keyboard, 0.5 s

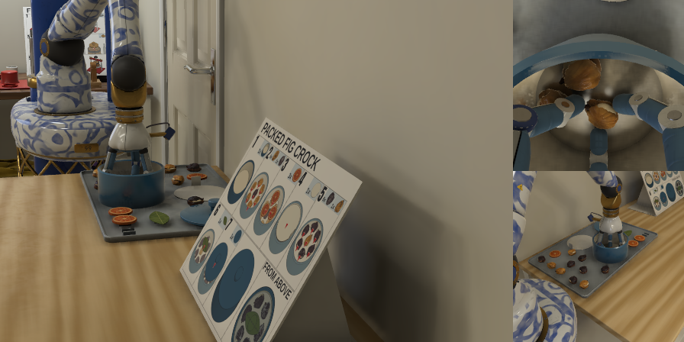R -266 510 1789, 0 100 0, -9 0 -100, 32, tips 0 -23 147, 21 12 147, -21 12 147. Base. Camera 1341, 0 25 97, 100 -1 0

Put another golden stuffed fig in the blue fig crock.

> r19 e7
